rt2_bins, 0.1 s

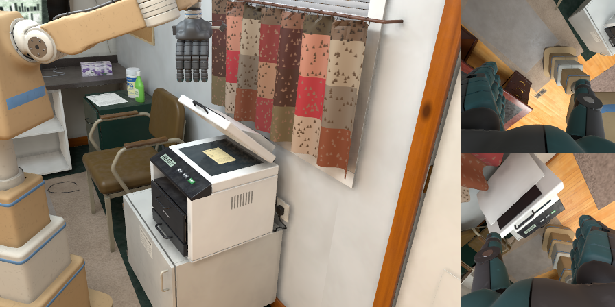R 396 -575 749, 4 -6 -100, -99 -13 -4, 156, tips 0 -96 181, 43 93 184, 14 93 184, -14 93 184, -43 93 184. L 282 335 804, 0 0 -100, 0 -100 0, 156, tips 0 97 180, 43 -93 183, 14 -93 183, -14 -93 183, -43 -93 183. Camera -1019 -1054 1093, 88 21 -42, 25 -97 3

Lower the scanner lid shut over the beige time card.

0 130 126 121 124 129 166 0 128 128 128 128 128 128 128 128 128 128 128 128 128 128 128 128 129 128 128 128 128 0 128 128 128 128 128 128 128 128 128 128 128 128 128 128 128
